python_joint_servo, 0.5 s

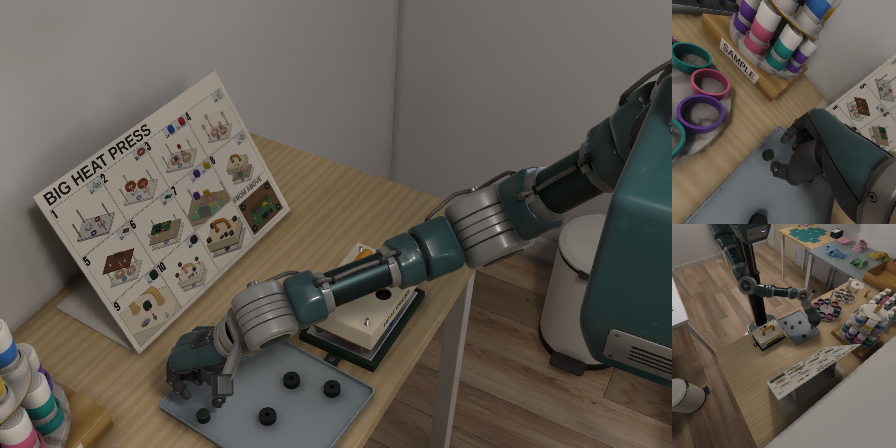R joints 37 5 -62 67 6 -57 50, 587 96 56, 2 0 -100, 98 19 1, 19, tips 15 23 125, 15 71 125, 6 44 74, -10 40 66, -21 39 60. Torso joints 843. Base. Camera 72 631 1024, 35 -66 -66, -88 -47 -1
arm.servo_j([0.651, 0.085, -1.075, 1.172, 0.108, -0.999, 0.866])
arm.gripper.move(0.019)
arm.move_thumb(0.015, 0.023, 0.125)
arm.move_index(0.015, 0.071, 0.125)
arm.move_middle(0.006, 0.044, 0.074)
arm.move_ring(-0.010, 0.040, 0.066)
arm.move_little(-0.021, 0.039, 0.060)
torso.move(0.843)
base.move(0.000, 0.000, 0.000)

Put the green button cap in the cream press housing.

arm.servo_j([0.542, 0.007, -0.859, 1.171, -0.008, -1.007, 0.699])
arm.gripper.move(0.020)
arm.move_middle(0.006, 0.044, 0.073)
